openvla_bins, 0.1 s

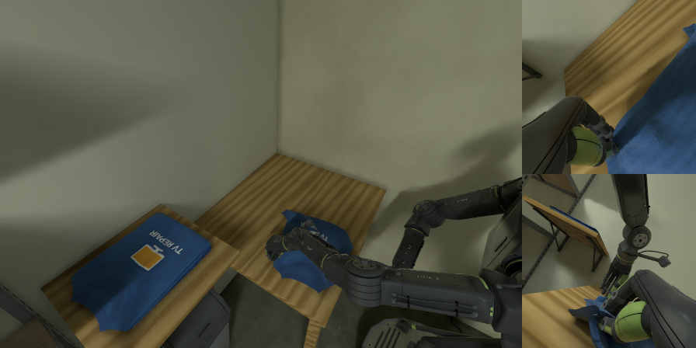R 266 395 949, -72 49 48, -65 -71 -25, 1, tips 14 37 125, 21 52 126, 4 54 126, -12 47 122, -28 49 109. L 70 336 1052, 2 80 60, 80 35 -49, 0, tips 14 -40 125, 20 -53 126, 4 -50 125, -13 -47 121, -28 -49 109. Base. Camera 1745, -2 -80 -60

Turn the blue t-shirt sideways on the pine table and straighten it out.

128 128 128 128 128 128 0 128 128 128 128 128 128 128 128 128 128 128 128 128 128 128 128 128 128 128 128 128 0 128 128 128 128 128 128 128 128 128 128 128 128 128 128 128 128 128 128
